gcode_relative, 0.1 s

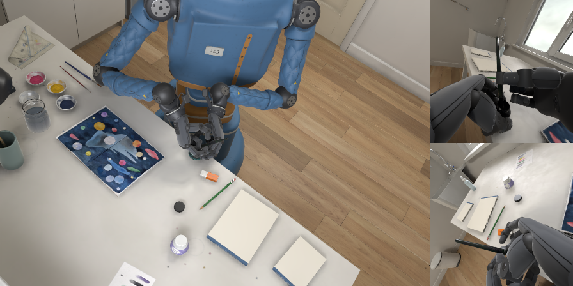R 487 -93 86, 10 92 -39, 80 -31 -52, 11, tips 17 27 108, 26 65 109, 6 44 72, -13 40 65. L 473 -119 32, 46 -70 -55, -83 -55 0, 37, tips 17 -17 123, 25 -68 125, 6 -75 125, -14 -43 57. Camera 1209 -352 1138, -55 22 -80, 12 98 18

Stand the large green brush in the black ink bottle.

T1 G91 G1 X-0.7 Y-6.3 Z4.9
T2 G91 G1 X0.0 Y0.0 Z0.0 A0.0 B0.0 C0.0 S56.7
T2 M100 (thumb) 0.0 12.0 0.0
T2 M100 (index) 1.0 -11.1 0.0
T2 M100 (middle) 0.0 -10.0 0.0
T2 M100 (ring) 0.0 -0.8 1.2
